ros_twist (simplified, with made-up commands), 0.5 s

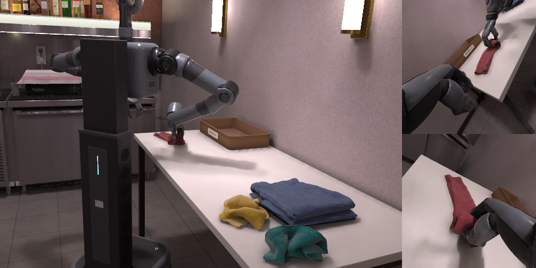R 332 -123 824, 4 1 -100, 96 28 4, 7, tips 17 36 122, 25 59 124, 6 61 123, -13 57 121. L 453 229 904, 6 -19 -98, -28 94 -20, 28, tips 17 -25 124, 26 -69 125, 6 -69 124, -15 -69 121. Base. Camera -1388 -1015 1367, 89 38 -25, 40 -91 4

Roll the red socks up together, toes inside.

right_twist: {linear: {x: 0.008, y: 0.002, z: 0.010}, angular: {x: -0.07, y: 0.24, z: 0.06}}
right_gripper: {position: 0.000}
right_thumb: {thumb_x: 0.000, thumb_y: 0.000, thumb_z: 0.000}
right_index: {index_x: 0.000, index_y: -0.004, index_z: 0.001}
right_middle: {middle_x: 0.000, middle_y: -0.003, middle_z: 0.000}
right_ring: {ring_x: 0.000, ring_y: -0.002, ring_z: 0.000}
left_twist: {linear: {x: 0.000, y: 0.000, z: 0.000}, angular: {x: 0.00, y: 0.00, z: 0.00}}
left_gripper: {position: 0.028}
left_thumb: {thumb_x: 0.000, thumb_y: 0.000, thumb_z: 0.000}
left_index: {index_x: 0.000, index_y: 0.000, index_z: 0.000}
left_middle: {middle_x: 0.000, middle_y: 0.000, middle_z: 0.000}
left_ring: {ring_x: 0.000, ring_y: 0.000, ring_z: 0.000}
cmd_vel: {linear: {x: 0.000, y: 0.000}, angular: {z: 0.000}}
